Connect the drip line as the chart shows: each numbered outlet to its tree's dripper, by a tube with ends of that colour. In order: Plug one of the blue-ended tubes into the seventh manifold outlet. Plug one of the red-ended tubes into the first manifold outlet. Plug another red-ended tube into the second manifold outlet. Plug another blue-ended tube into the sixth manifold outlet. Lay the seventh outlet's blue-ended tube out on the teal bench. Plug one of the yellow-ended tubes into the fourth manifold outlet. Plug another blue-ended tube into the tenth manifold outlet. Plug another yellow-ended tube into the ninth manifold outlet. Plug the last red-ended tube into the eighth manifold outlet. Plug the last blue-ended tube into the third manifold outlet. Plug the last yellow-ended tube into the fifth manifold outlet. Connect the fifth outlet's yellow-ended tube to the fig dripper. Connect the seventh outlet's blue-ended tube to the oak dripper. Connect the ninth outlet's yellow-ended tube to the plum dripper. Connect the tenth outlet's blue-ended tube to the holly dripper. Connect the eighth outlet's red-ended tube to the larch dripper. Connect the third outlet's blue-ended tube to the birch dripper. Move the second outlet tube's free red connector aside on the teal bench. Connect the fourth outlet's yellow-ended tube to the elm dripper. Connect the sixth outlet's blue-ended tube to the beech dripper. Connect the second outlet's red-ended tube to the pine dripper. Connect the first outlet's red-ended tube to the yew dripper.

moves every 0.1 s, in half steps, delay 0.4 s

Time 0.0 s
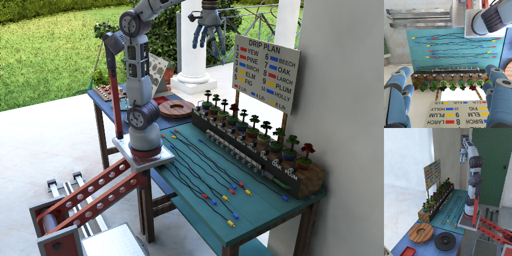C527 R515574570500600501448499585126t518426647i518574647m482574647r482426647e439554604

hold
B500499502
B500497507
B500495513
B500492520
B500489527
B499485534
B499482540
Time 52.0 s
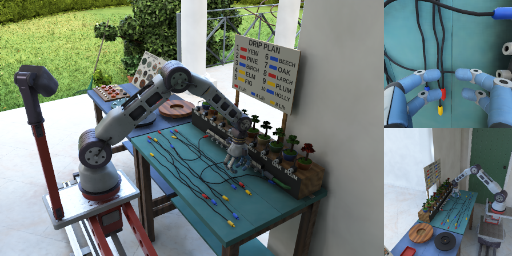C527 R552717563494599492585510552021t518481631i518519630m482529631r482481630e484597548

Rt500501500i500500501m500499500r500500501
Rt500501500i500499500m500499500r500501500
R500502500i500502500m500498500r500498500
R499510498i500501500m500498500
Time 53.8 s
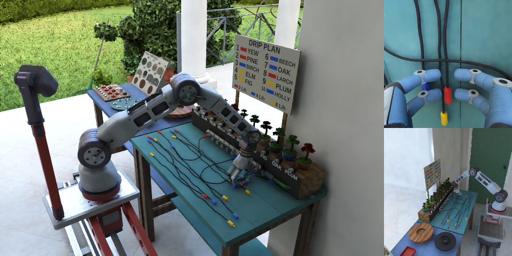C527 R553728554483598490585520549019t518482630i518517629m482518630r482481630e492607545

Rt500503500i500496501m500496501r500505500
Rt500503500i500496500m500496500r500502500
Rt500503500i500495500m500501500r500499500
Rt500504500i500495500
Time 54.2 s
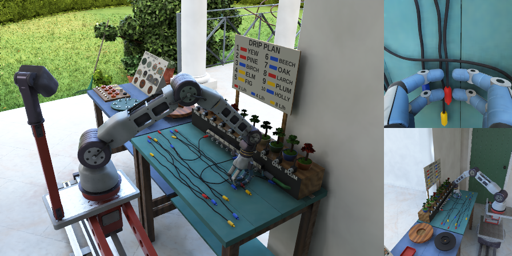C527 R553728554482598490585520549011t518487630i518514630m482514630r482486630e492607545

Rt500504500i500496500
Rt500504500i500495501
Rt500499500i500495500
Ri500494500
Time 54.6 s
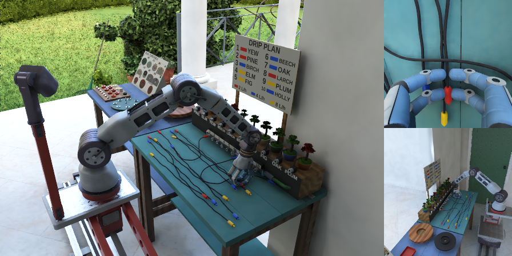C527 R553728554482598490585520549003t518490631i518509630m482512630r482487631e492607545

Rt500503498i500495497m500497499r500504498
Rt500510494i500487491m500488494r500514493
Rt500516489i500480483m500480487r500521486
R500502500t500517487i500478481m500478485r500522484
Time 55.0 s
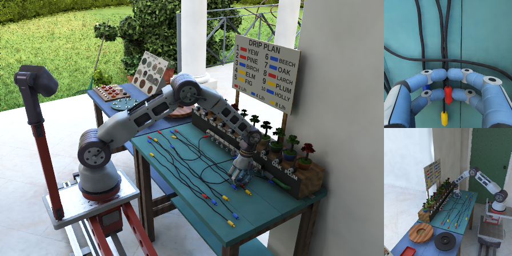C527 R553728554482598490585521549000t518491631i518506632m482513630r482486631e492607545

R501492502i500477481
R500480500499500498500t500517488
R489466488502498493500
R475458473507496490500
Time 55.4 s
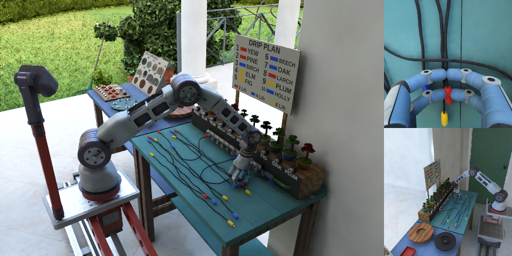C527 R553728554482598490585521549000t518491631i518505631m482511629r482489630e493607545

R454464454511494484500r500522485
R437480445511492482500
R424488444511488484500
R420492452509484488500
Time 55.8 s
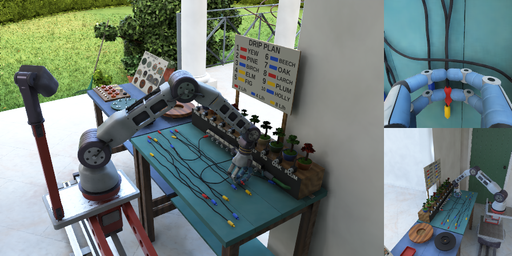C527 R552723553485598491585517550000t518492631i518505631m482511629r482489630e490604544

R416494457505482494500
R416496463502482496500
R420496469500482500500
R428496476498482501500
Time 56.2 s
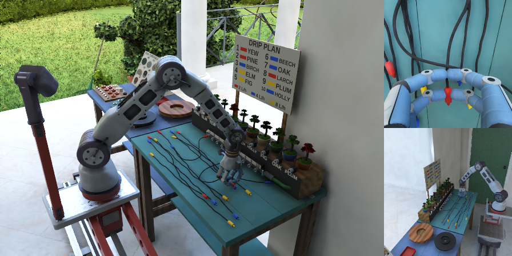C527 R538719542497600498582503557000t518492631i518505631m482511629r482489630e479587536

R447498482498486501500
R466498488500492500500
R484500495
hold
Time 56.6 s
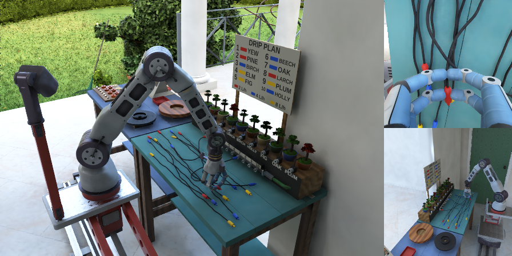C527 R521718535500600500574500567000t518492631i518505631m482511629r482489630e469578531

hold
hold
hold
hold
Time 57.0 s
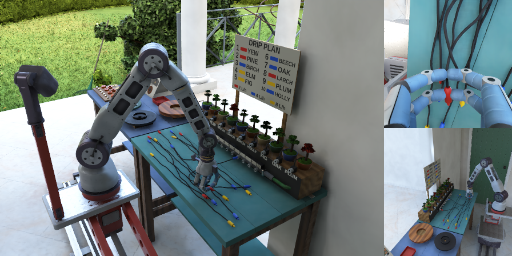C527 R515718533501600500570499571000t518492631i518505631m482511629r482489630e465574529

hold
hold
hold
hold
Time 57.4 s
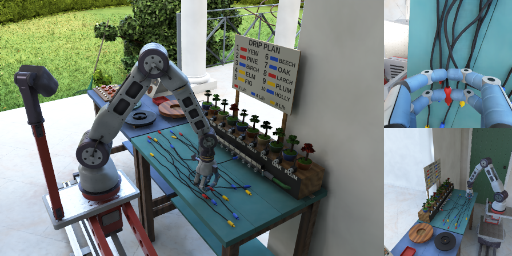C527 R515718533500600500570500571000t518492631i518505631m482511629r482489630e465574529

hold
hold
hold
hold
